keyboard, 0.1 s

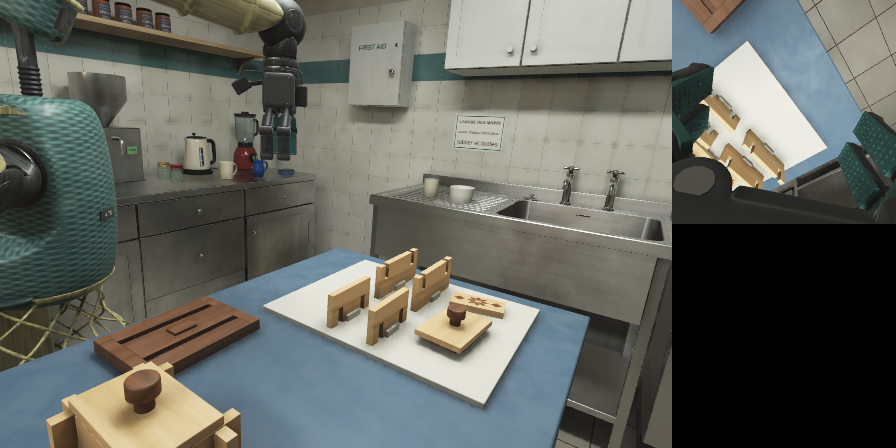R -104 71 763, 0 100 0, -1 0 100, 112. Base. Camera 349, 1 25 97, 100 -4 0

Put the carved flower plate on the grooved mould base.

B 6 0 2.5
